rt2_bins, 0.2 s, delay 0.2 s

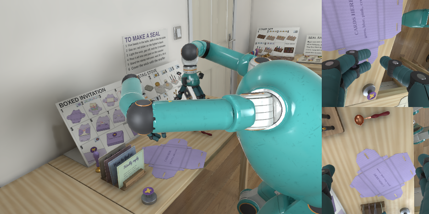R 370 -63 190, 0 2 -100, -91 41 1, 126, tips 0 -75 146, 12 74 147, -12 74 147. L 433 162 136, -43 -1 -90, -90 4 43, 14, tips 0 16 145, 12 -15 146, -12 -14 147. Base. Camera 65 953 607, 38 -85 -37, -92 -38 -7

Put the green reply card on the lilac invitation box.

0 128 128 128 128 128 128 0 128 128 128 128 128 128 128 128 128 127 154 128 127 103 116 227 128 128 128 128 128 128 128 128 128 128 128 128
